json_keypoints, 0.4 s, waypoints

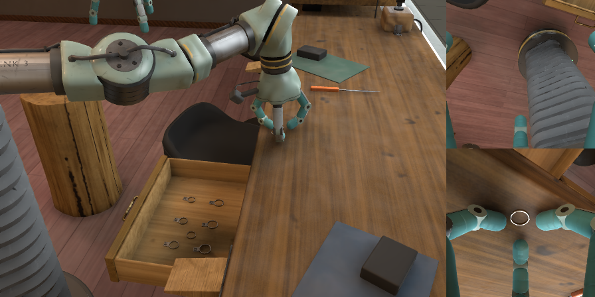R 695 -383 213, 13 -3 -99, 69 72 7, 32, tips 0 -25 133, 23 13 133, -18 10 132. L 531 -19 400, 0 0 -100, 0 -100 0, 142, tips 0 82 147, 71 -41 147, -71 -41 147. Camera 190 -926 670, 45 69 -56, 83 -56 -2
{"right": {"points": [679.0, -378.8, 332.0, 676.8, -401.5, 211.3, 712.9, -364.1, 214.9], "thumb": [0.0, -25.1, 133.1], "index": [22.8, 12.8, 132.9], "middle": [-18.1, 10.3, 132.3]}, "left": {"points": [531.3, -18.9, 519.6, 531.2, -99.8, 399.5, 531.0, 62.3, 399.7], "thumb": [0.0, 82.0, 146.6], "index": [71.1, -41.1, 146.5], "middle": [-71.1, -41.0, 146.5]}}

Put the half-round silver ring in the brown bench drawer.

{"right": {"points": [674.1, -378.2, 330.4, 670.9, -394.1, 210.0, 697.1, -367.2, 211.6], "thumb": [0.0, -15.4, 129.1], "index": [14.3, 7.7, 128.0], "middle": [-9.8, 5.7, 127.4]}, "left": {"points": [531.1, -19.3, 519.7, 531.0, -100.2, 399.6, 530.8, 61.9, 399.9]}}
